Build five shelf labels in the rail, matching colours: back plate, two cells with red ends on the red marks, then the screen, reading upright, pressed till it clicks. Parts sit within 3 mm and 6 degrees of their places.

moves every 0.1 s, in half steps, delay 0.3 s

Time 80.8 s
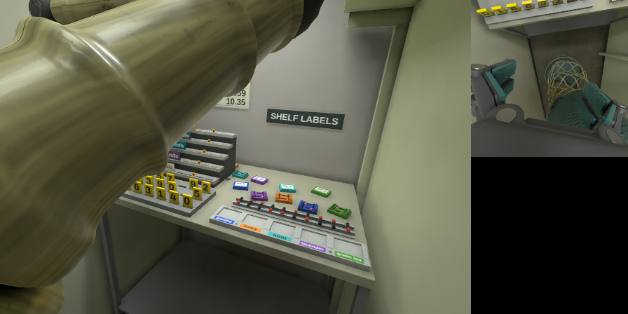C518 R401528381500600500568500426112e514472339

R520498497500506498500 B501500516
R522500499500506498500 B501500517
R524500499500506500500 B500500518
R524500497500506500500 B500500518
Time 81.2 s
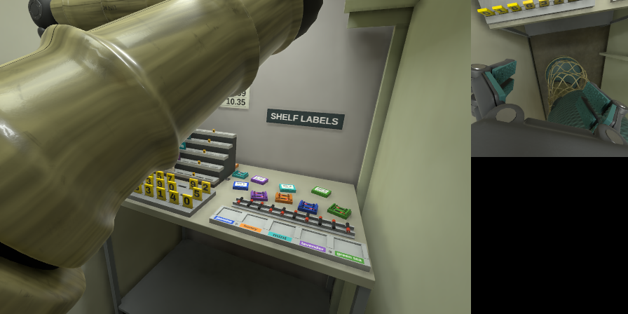C518 R400528381500600500568500426112e514472342

R524500497500506500500 B501500519
R526500498500506500500 B501500519
R528500500500508500500 B500500520
R528500496500508500500 B500500521
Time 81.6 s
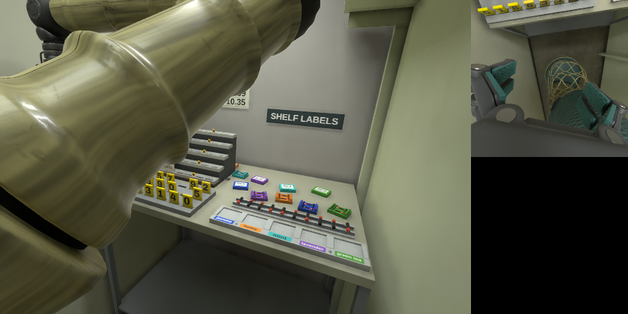C518 R400528381500600500568500427112e515472346

R526498496500508500500 B501500521
R528500500498508500500 B501500521
R532500499498508500500 B501500522
R532500495500508498500 B500500523
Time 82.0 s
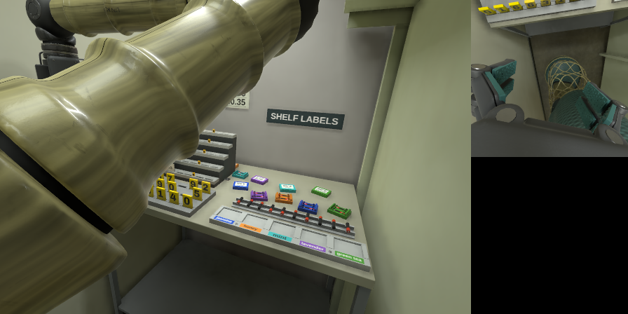C518 R399528381500600500569500427112e516472350

R530498496500508498500 B500500523
R530500498500508500500 B501500523
R534500499500510500500 B501500523
R536500499500510500500 B501500524
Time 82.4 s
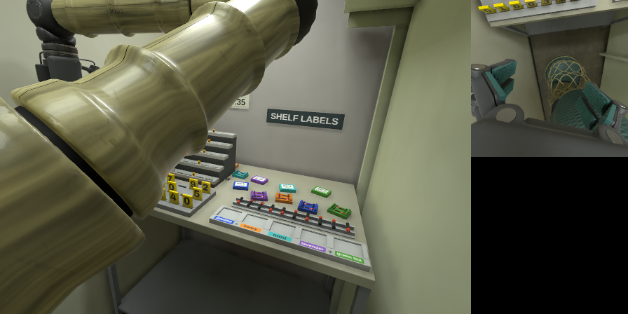C518 R399528381500600500569499428112e516472354

R532498495500508500500 B501500524
R532500495500508500500 B500500525
R534500499500510500500 B500500525
R534500497500510500500 B501500525
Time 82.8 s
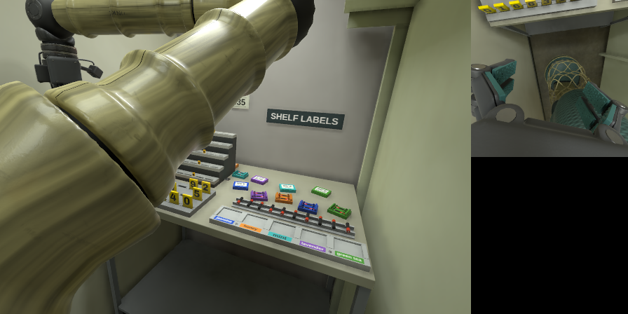C518 R399528381500600500569500428112e517472359

R536500497500510498500 B501500525
R536500499500510498500 B501500525
R536498497500510500500 B501500526
R536500497500510500500 B500500526
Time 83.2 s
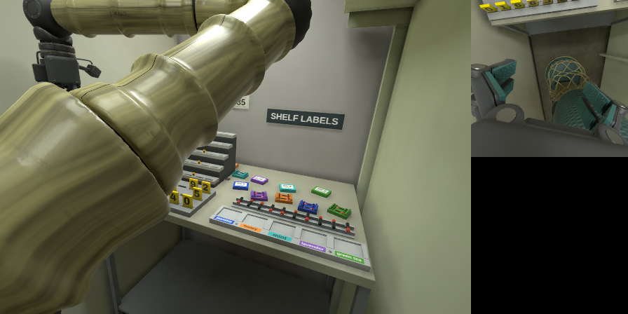C518 R398528381500600500569500428112e517473364

R536500499500510500500 B500500526
R536500497500510500500 B501500525
R538500497500510500500e536508481 B501500525
R538500499500510500500e534510483 B501500526
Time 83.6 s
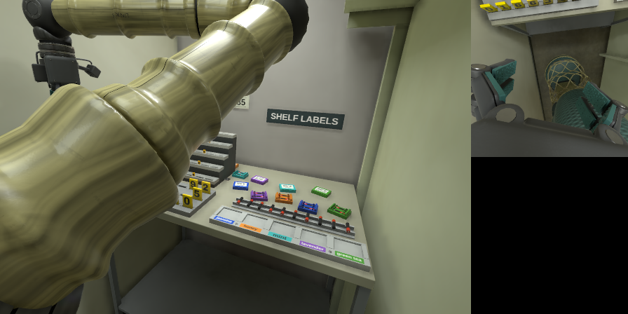C518 R398528381500600500569500428112e517473369

R536500497500510498500 B501500526
R536500497500510498500 B501500525
R536500497500510500500 B500500525
R538498497500510500500 B500500526
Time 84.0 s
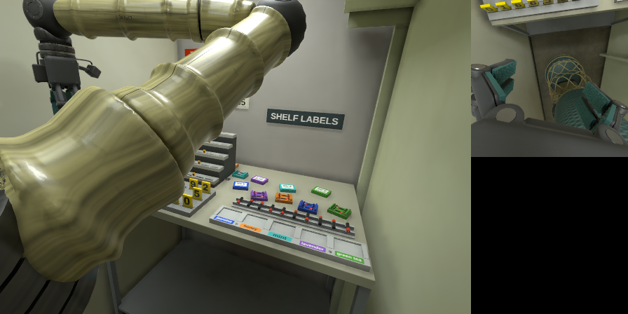C518 R398528382500600500570500428112e518474375

R536500497498510500500 B501500525
R534500499498510498500 B501500525
R536500499500510498500 B501500525
R536498497502508500500 B501500524
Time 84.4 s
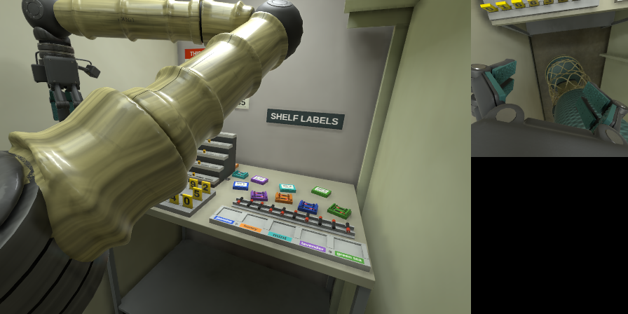C518 R398528381500600500569500428112e518475379

R536498497500508500500 B500500524
R536500499500510500500 B500500524
R534500497500510500500 B501500524
R534500497500510500500 B501500523
